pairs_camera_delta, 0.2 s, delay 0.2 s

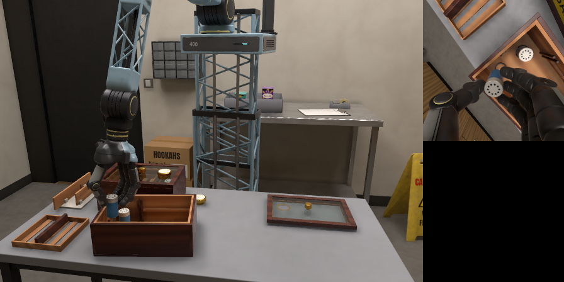R -291 168 987, -13 98 16, 71 -2 70, 30, tips 0 -26 175, 30 20 177, 0 27 179, -30 20 177. Base. Camera 1394, 0 -96 -28

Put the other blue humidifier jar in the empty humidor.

position x=+6 y=+31 z=+4 rotation rx=-0.4 ry=+0.1 rz=+0.1 grip=-15 thumb thumb_x=+0 thumb_y=+6 thumb_z=-2 index index_x=+0 index_y=+0 index_z=+0 middle middle_x=+0 middle_y=-9 middle_z=-2 ring ring_x=+0 ring_y=+0 ring_z=+0 | base forward=+0 left=+0 turn_left=+0.0
